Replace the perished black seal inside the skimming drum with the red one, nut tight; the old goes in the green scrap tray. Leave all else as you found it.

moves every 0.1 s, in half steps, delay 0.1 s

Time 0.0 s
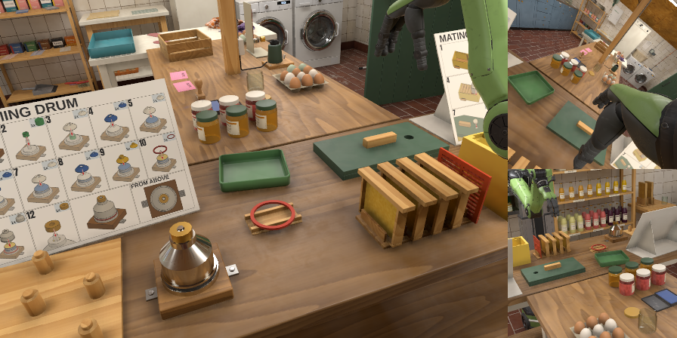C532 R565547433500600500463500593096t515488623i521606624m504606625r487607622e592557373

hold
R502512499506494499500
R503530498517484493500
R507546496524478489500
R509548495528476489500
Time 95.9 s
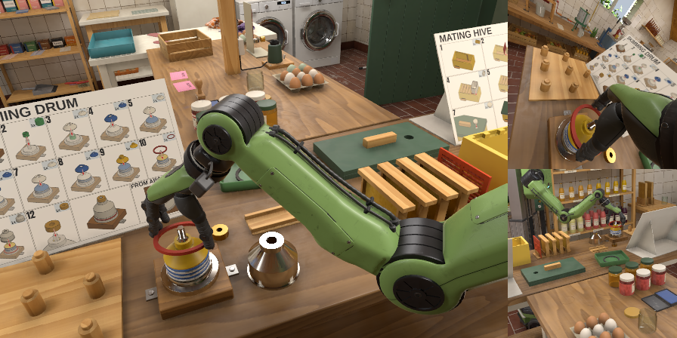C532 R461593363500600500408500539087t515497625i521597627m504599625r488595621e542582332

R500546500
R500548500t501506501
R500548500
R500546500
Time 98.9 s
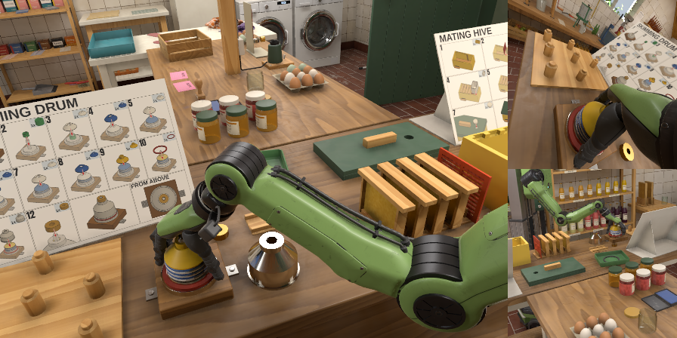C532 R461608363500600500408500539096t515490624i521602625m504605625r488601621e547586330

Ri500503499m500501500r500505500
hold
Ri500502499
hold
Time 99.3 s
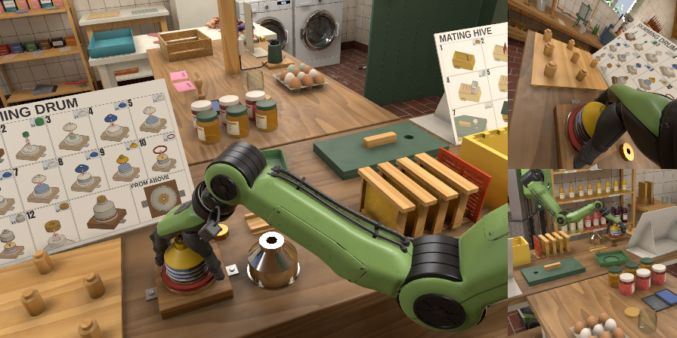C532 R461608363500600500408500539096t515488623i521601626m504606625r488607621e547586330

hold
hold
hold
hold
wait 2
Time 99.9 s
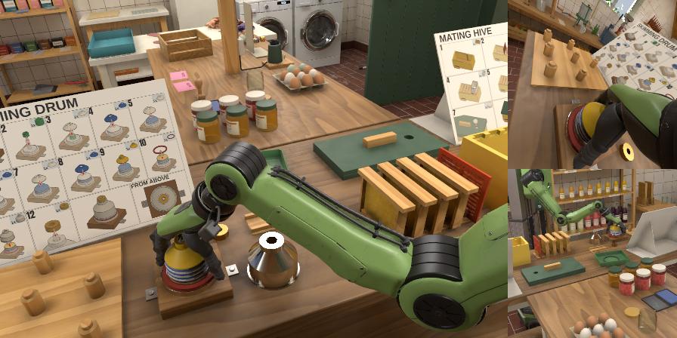C532 R461608363500600500408500539096t515488623i521601626m504606625r488607621e547586330

hold
hold
hold
hold
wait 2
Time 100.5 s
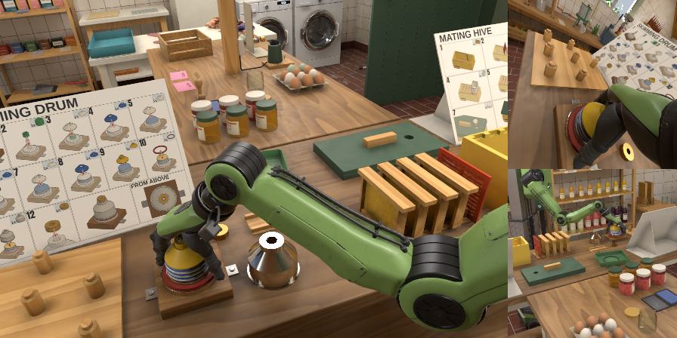C532 R461608363500600500408500539096t515488623i521601626m504606625r488607621e547586330

hold
R500474500
R500444500
R500416500
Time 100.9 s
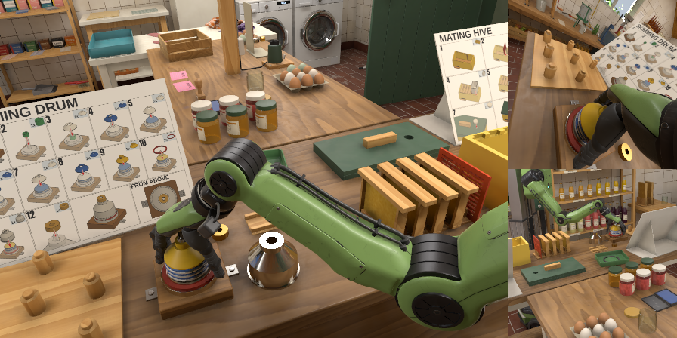C532 R461603363500600500408500539096t515488623i521601626m504606625r488607621e546585330

R500404500
R505396502
R517402502499504498500
R551436508499510498500
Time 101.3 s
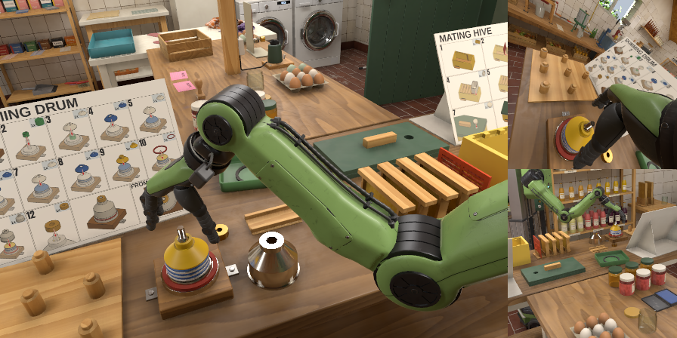C532 R464581363500600500409500540096t515488623i521601626m504606625r488607621e539579334

R583472513500518500500
R605498514500524500500
R607506515499526498500
R598514516499526498500
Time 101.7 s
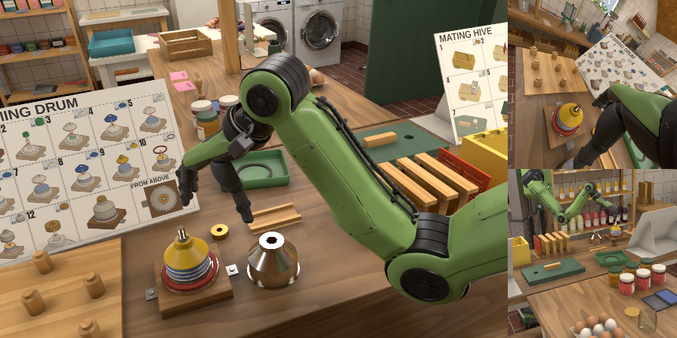C532 R481580366499600500415499553096t515488623i521601626m504606625r488607621e549585338

R587522515499526498500
R566536511499520498500
R543546508499512498500
R523544503
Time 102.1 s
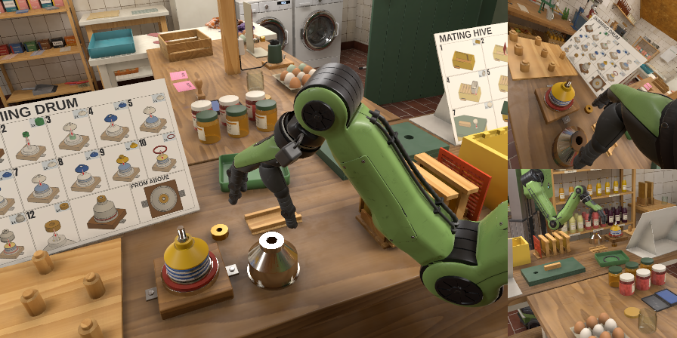C532 R495586368500600500424500565096t515488623i521601626m504606625r488607621e562591340

R508536502500502500500
R503522501
hold
hold
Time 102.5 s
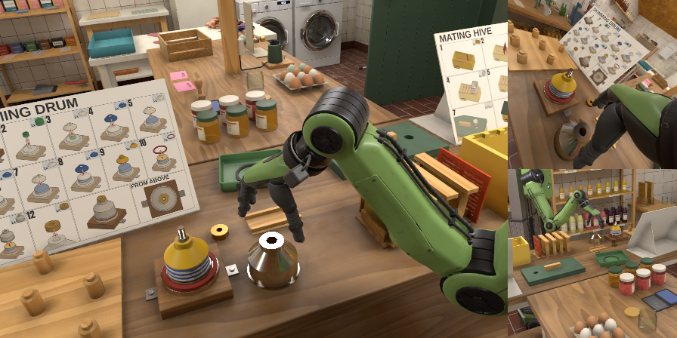C532 R497591369500600500424500565096t515488623i521601626m504606625r488607621e566593339

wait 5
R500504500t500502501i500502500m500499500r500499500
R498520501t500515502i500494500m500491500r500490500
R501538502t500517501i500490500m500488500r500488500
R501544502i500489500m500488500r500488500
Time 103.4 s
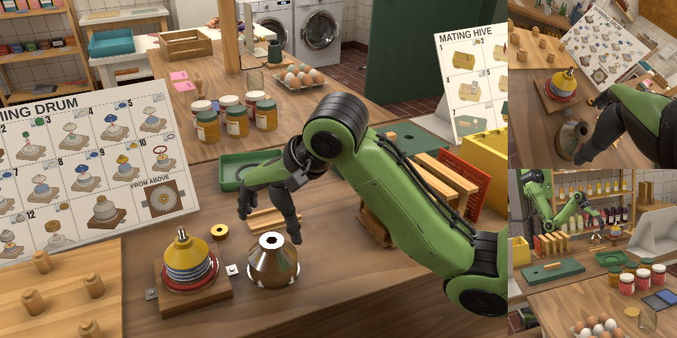C532 R496595369500600500424500565081t515501625i521595626m504598625r488598622e569595338

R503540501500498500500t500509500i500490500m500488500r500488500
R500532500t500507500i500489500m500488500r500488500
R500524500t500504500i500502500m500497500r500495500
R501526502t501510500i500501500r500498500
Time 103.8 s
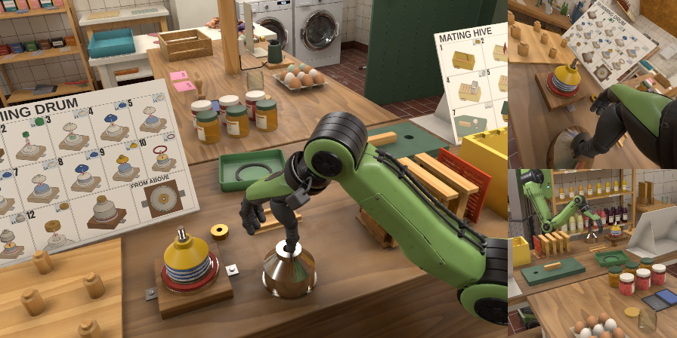C532 R496599368500600500424500565063t513506624i521584626m504585625r488584622e571596336

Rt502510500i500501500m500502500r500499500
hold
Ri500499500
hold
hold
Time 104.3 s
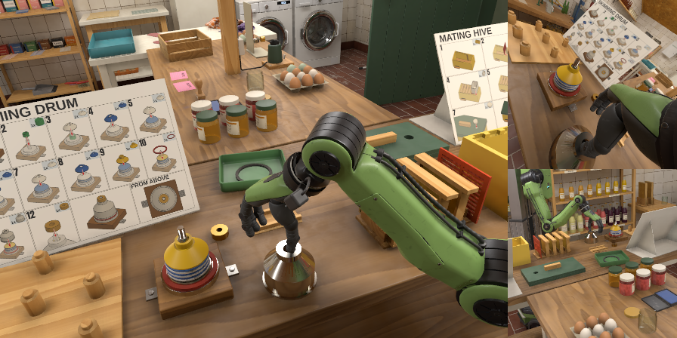C532 R496600368501600499424502564064t512508624i521586626m504587625r488584622e570596336

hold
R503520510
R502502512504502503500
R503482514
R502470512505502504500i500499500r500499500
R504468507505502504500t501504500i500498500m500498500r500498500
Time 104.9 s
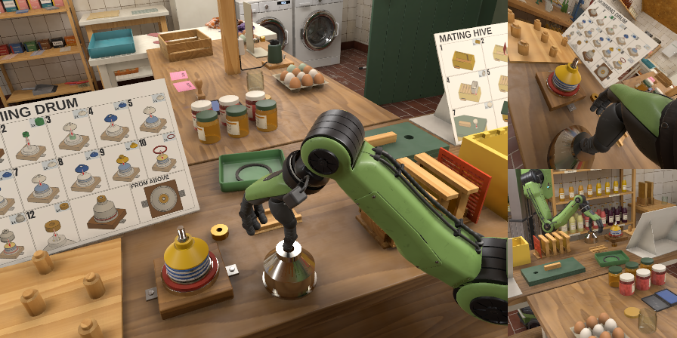C532 R496597370501600500424501565056t515516624i521585626m504587625r488583622e569595338

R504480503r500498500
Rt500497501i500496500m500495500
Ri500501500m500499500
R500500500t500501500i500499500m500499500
